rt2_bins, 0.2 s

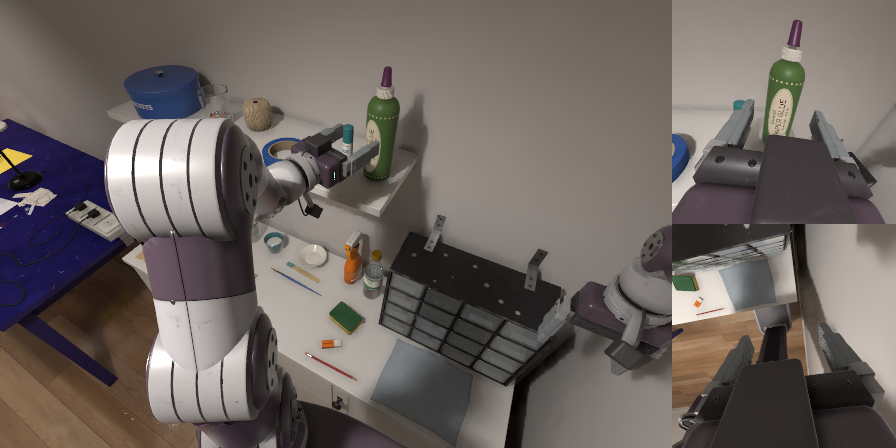R 394 -189 490, 0 0 -100, 0 -100 0, 94. L 518 280 656, 97 -25 1, -25 -97 0, 81. Camera 13 40 993, 61 34 -71, 49 -87 0

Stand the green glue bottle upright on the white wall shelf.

0 128 128 128 128 128 128 0 103 134 133 128 128 128 35
